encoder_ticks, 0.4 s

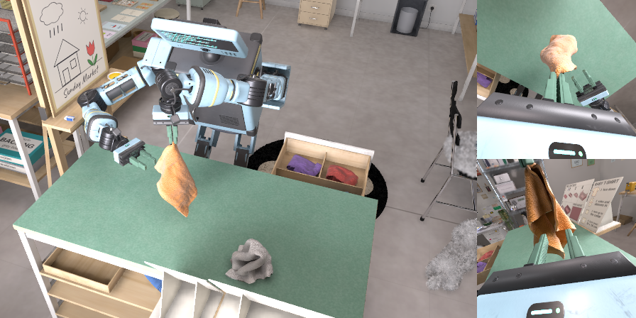R joints 84 49 -62 104 -42 22 112, 572 -82 1007, 36 93 -4, 93 -36 0, 35. L joints 142 1 -88 48 106 -107 70, 581 25 1143, 0 1 -100, 34 -94 -1, 3. Torso joints 386. Base. Camera 1663 538 2019, -75 -20 -63, -28 96 4
3008,2608,1340,3231,1567,2299,3326,35,3666,2061,1046,2600,3257,825,2843,3,386,0,0,2048

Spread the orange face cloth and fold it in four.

3056,2552,1291,3197,1544,2266,3355,31,3666,2061,1046,2599,3257,825,2844,0,386,0,0,2048
